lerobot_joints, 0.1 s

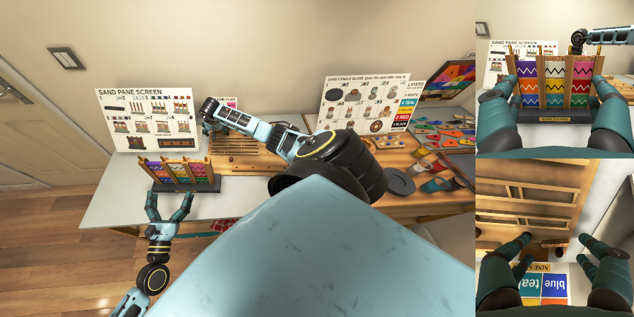R joints 31 38 -28 75 -154 78 146, 573 -419 63, 28 -27 -92, 69 73 0, 70, tips 18 -43 131, 19 43 131, -19 44 131, -19 -43 131. L joints 20 37 -80 106 77 32 43, 398 -54 149, 65 -75 9, -75 -66 0, 110, tips 19 63 131, 19 -63 131, -19 -63 131, -19 63 131. Torso joints 771. Base. Head -49 55. Camera 101 -55 660, 37 -43 -82, -75 -66 0
{"right_j1.pos": 31.0, "right_j2.pos": 38.4, "right_j3.pos": -27.8, "right_j4.pos": 74.5, "right_j5.pos": -153.8, "right_j6.pos": 77.8, "right_j7.pos": 145.9, "right_grip.pos": 63, "right_thumb_x.pos": 18.3, "right_thumb_y.pos": -43.2, "right_thumb_z.pos": 130.8, "right_index_x.pos": 18.6, "right_index_y.pos": 43.1, "right_index_z.pos": 130.9, "right_middle_x.pos": -18.6, "right_middle_y.pos": 43.5, "right_middle_z.pos": 130.7, "right_ring_x.pos": -18.6, "right_ring_y.pos": -43.2, "right_ring_z.pos": 131.0, "left_j1.pos": 20.2, "left_j2.pos": 37.4, "left_j3.pos": -79.9, "left_j4.pos": 105.6, "left_j5.pos": 77.0, "left_j6.pos": 31.8, "left_j7.pos": 42.6, "left_grip.pos": 98, "left_thumb_x.pos": 18.6, "left_thumb_y.pos": 63.1, "left_thumb_z.pos": 131.3, "left_index_x.pos": 18.6, "left_index_y.pos": -63.0, "left_index_z.pos": 131.0, "left_middle_x.pos": -18.6, "left_middle_y.pos": -63.2, "left_middle_z.pos": 131.2, "left_ring_x.pos": -18.6, "left_ring_y.pos": 63.1, "left_ring_z.pos": 130.9, "t1.pos": 770.9, "forward.pos": 0.0, "left.pos": 0.0, "turn_left.pos": 0.0, "pan.pos": -48.5, "tilt.pos": 55.3}

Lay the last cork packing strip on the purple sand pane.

{"right_j1.pos": 31.0, "right_j2.pos": 38.4, "right_j3.pos": -27.8, "right_j4.pos": 74.6, "right_j5.pos": -153.8, "right_j6.pos": 77.8, "right_j7.pos": 145.9, "right_grip.pos": 62, "right_thumb_x.pos": 18.3, "right_thumb_y.pos": -48.7, "right_thumb_z.pos": 131.3, "right_index_x.pos": 18.6, "right_index_y.pos": 36.1, "right_index_z.pos": 130.9, "right_middle_x.pos": -18.6, "right_middle_y.pos": 43.9, "right_middle_z.pos": 130.7, "right_ring_x.pos": -18.6, "right_ring_y.pos": -44.2, "right_ring_z.pos": 131.0, "left_j1.pos": 20.2, "left_j2.pos": 37.4, "left_j3.pos": -79.9, "left_j4.pos": 105.6, "left_j5.pos": 77.0, "left_j6.pos": 31.8, "left_j7.pos": 42.6, "left_grip.pos": 98, "left_thumb_x.pos": 18.6, "left_thumb_y.pos": 63.0, "left_thumb_z.pos": 131.4, "left_index_x.pos": 18.6, "left_index_y.pos": -63.1, "left_index_z.pos": 130.6, "left_middle_x.pos": -18.6, "left_middle_y.pos": -62.9, "left_middle_z.pos": 130.6, "left_ring_x.pos": -18.6, "left_ring_y.pos": 62.8, "left_ring_z.pos": 131.0, "t1.pos": 770.9, "forward.pos": 0.0, "left.pos": 0.1, "turn_left.pos": 0.0, "pan.pos": -48.5, "tilt.pos": 55.3}
